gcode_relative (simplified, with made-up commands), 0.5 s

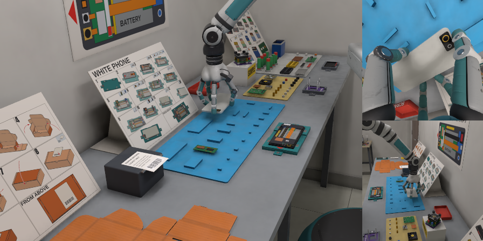R 630 -20 56, -3 -5 -100, 94 -34 -1, 72, tips 0 -58 146, 92 -29 144, 21 31 146, -21 31 146, -90 -29 145. Base. Camera 519 1361 576, 16 -90 -39, -99 -15 -6

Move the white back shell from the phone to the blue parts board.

G91 G1 X9.6 Y-8.6 Z-33.0 A-0.1 B-0.3 C0.0 S57.1
